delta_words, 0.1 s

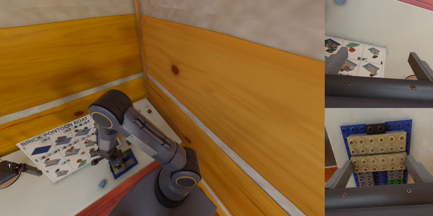R -272 740 217, 0 100 0, -58 0 81, 95. L -537 493 63, 0 100 0, -74 0 -68, 110. Base. Camera 1524, 0 73 68, 100 0 0

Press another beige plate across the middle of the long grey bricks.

R left 1 down 3 near 1 close 10 L tipaway 0
